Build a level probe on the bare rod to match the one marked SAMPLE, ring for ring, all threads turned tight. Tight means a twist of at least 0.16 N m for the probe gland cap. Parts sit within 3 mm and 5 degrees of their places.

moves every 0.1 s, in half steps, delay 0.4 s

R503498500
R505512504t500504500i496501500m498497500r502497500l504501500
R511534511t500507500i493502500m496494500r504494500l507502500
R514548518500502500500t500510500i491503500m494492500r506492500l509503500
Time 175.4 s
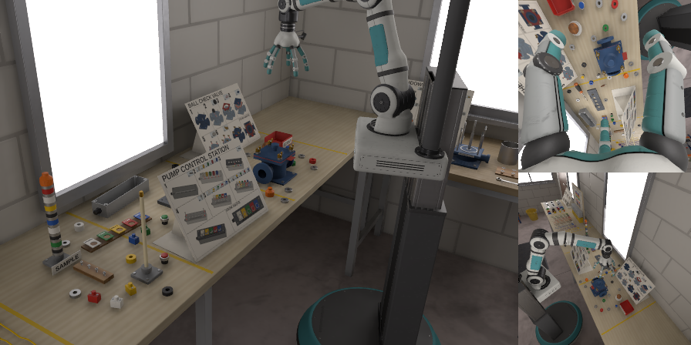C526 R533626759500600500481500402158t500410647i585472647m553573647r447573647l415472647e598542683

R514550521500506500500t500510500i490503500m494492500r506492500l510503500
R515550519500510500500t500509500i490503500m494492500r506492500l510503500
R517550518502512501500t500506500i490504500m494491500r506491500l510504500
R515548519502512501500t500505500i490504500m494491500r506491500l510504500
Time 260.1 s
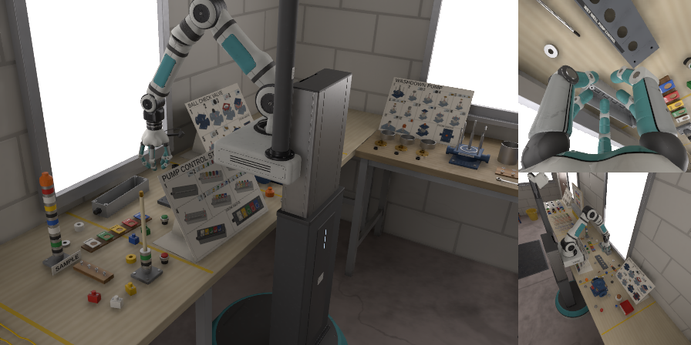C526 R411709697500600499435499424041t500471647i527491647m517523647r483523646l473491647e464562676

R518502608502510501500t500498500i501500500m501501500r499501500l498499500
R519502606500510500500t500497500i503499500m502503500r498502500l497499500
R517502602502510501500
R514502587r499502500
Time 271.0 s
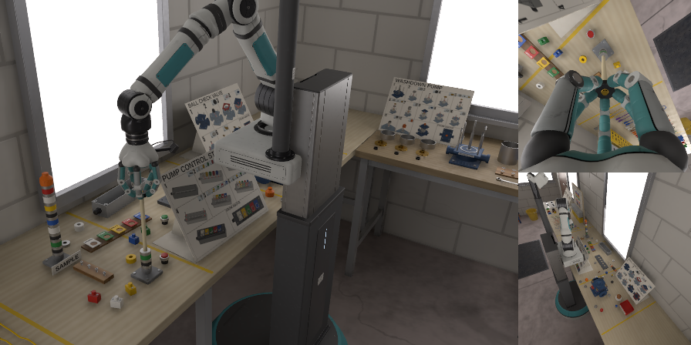C526 R426671561504600495448498415025t500480646i519494646m512517646r488518646l481494646e486549619

R497546508474494475500t500506497i490506494m491490493r506491495l509500496
R497548508474494475500i490506494l507500497
R497550508476494476500t500505498r505492496l505500499
R497548508477492477500r507495497
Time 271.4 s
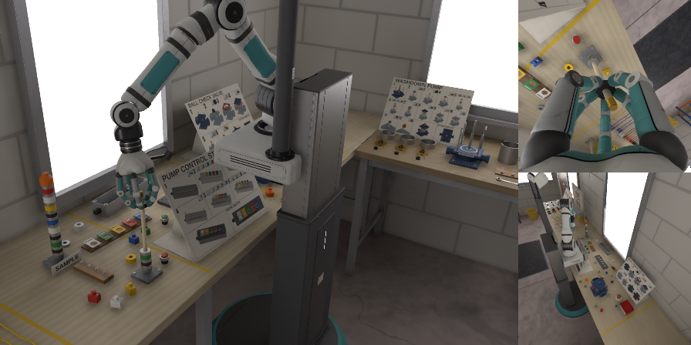C526 R425679561520595478450491414026t500480646i521494647m514518647r489519646l483495645e477553619

R498554506482492484500i488504494m490488493r507496497l504501499
R499564504492492491500r507497498
R500578503497490498500
R500588503498488499500t500504498m490487492r508498498l501501499
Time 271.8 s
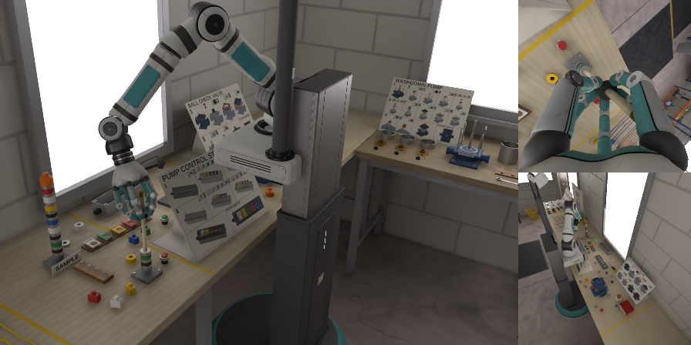C526 R425689562538585463452484414027t500481646i524495648m515520648r488516645l484494645e465563619

R500578503500488500500
R500560503500490500500t500503499i489502496m492490495r505498499l501501500
R500536503t500501499i496501498m497496498r501499499l501500500
R500516503t500499500i500501500m499500500r499500500l500499500
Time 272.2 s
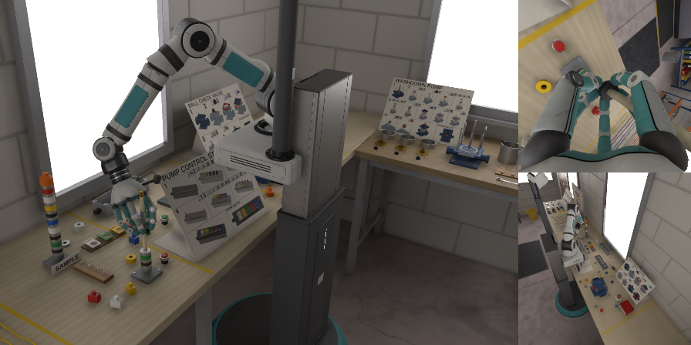C526 R425704562544582463458482411027t500481646i525495648m516521648r489516645l485494645e456575615

Ri501500500m499501500l499499500
R499500504t500499500m499501499r499500500
Rt500499500i500500499m500500499r499501500l498499500
Rt500497500i502499499m501501499r498503500l496499500
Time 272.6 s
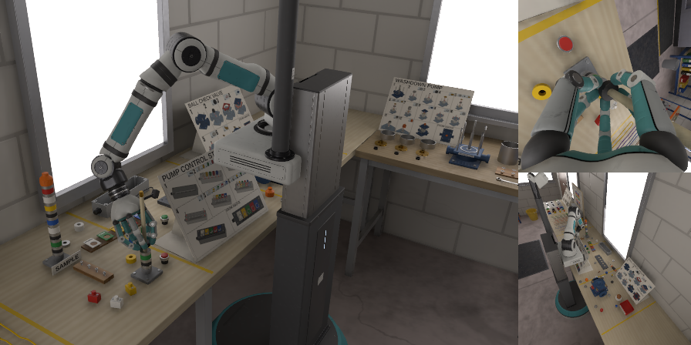C526 R424713562546581464462482409029t500480646i526495648m517522649r489517645l485494645e452582613

Rt500493500i504498498m502503498r495506500l489497501
Rt500491501i505496498m502504498r495507501l484496502
Ri503496499m501503498l488497502
Ri500498500m500500499l494499501
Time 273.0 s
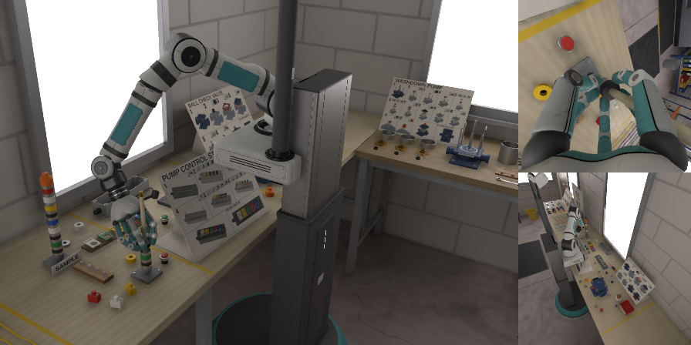C526 R424713562546581465462482409033t500479646i528494648m518524649r487518645l484494644e452582614

Rt500498500i498500500m499499500l499500501
R500498503502500501500i498500500m499498500
R491492511505500506500
R477482520509500512500
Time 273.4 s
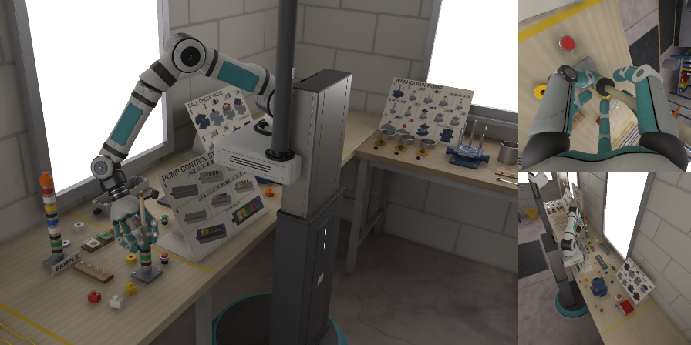C526 R424713562546581465462482409046t500470647i532490647m520527646r483524646l470490646e452582614

R461470533515502519500
R450464542520504526500
R448464544523510526500
R450468542526516522500t500502500i499500500m499499500r500499500l502501500
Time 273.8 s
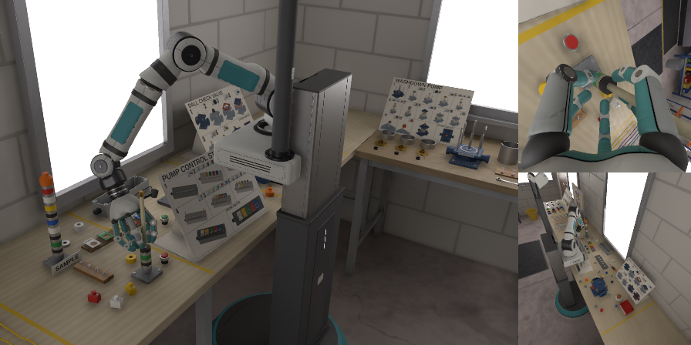C526 R421712565542585468463484409045t500469647i530490647m519525646r482524646l470491647e453580614

R448472541526520522500i498501499r501499499l503501499
R447478542526520522500t500505498i493502498m496495498r504495498l508502497
R447486542524520524500t500501500i498501500m499499500r501499501l501500500
R443494541522520524500t500502499i497501499m498497499r501498500l503501499
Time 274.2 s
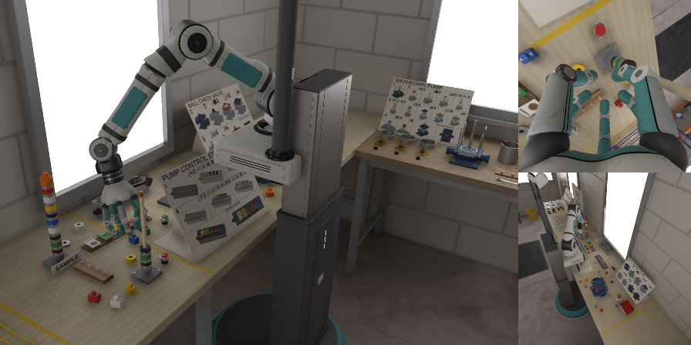C526 R409705574524595480458492410045t500469647i530490647m518525646r482524646l471491647e457571618

R437500545517522518500t500499501i501500501m501501501r499502501l498499501
R430508547511524511500r499501501
R419516549505528506500r499501501
R411522550502530501500
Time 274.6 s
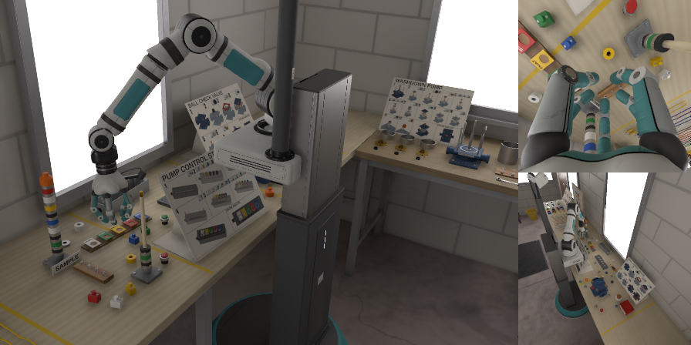C526 R396702583506600495445499416039t500472646i526492646m516522646r484522646l475492646e459569619

R404526545500530500500
R402526535502530501500
R405526518500528503500
R411526504499526502500
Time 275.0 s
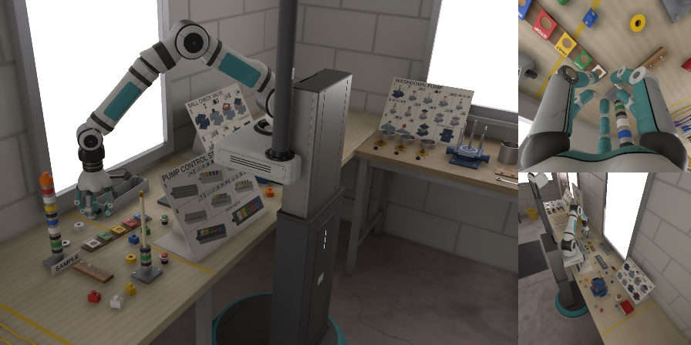C526 R378706594501600500429500429041t500472646i527491646m517523646r483523647l474491646e451577622

R421524497499522502500
R432520493500516503500
R458510493500508503500
R486502495
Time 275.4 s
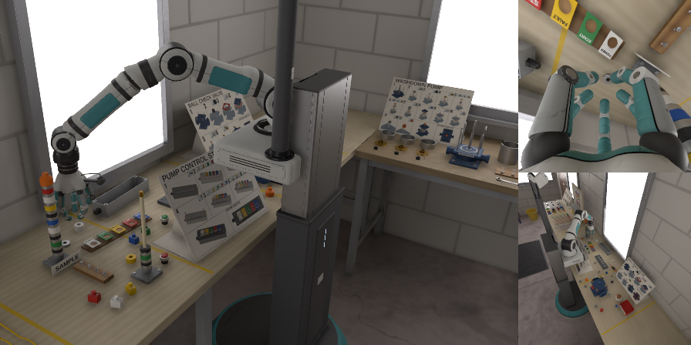C526 R357712599501600500416501446041t500472647i527491646m517523646r483523647l474491646e441597624

hold
R503496500
hold
R507510501
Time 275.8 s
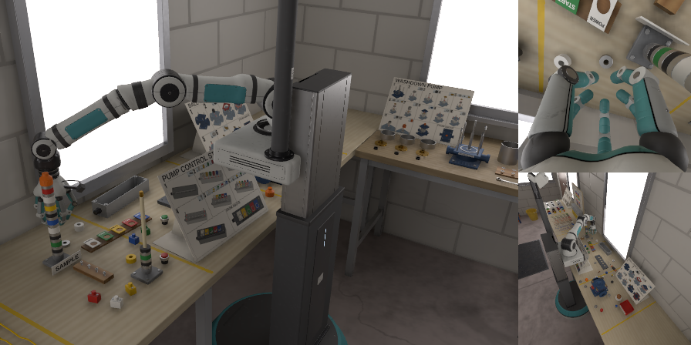C526 R347716597501600500412501453041t500472647i527491646m517523646r483523647l474491646e437612624

R515528497
R521546496
R521556496
R520560498
